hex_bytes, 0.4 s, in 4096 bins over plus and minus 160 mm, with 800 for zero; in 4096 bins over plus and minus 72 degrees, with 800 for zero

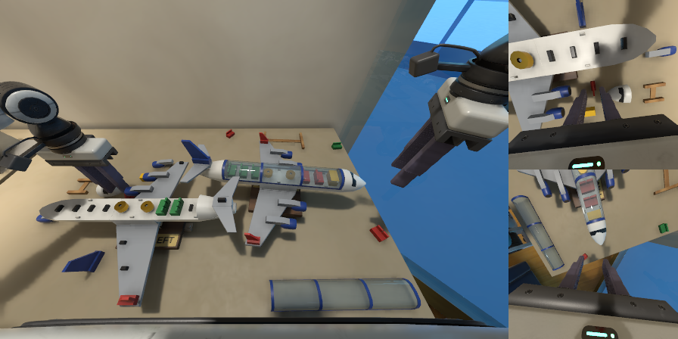R 312 274 235, 0 100 0, 49 0 87, 45. L -399 406 285, 0 100 1, -100 0 0, 31. Base. Head 0 49. Camera 475, 0 75 66, 100 0 0

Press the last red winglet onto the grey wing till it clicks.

800800800800800800A508057FC9A9800807800C17800800800800800
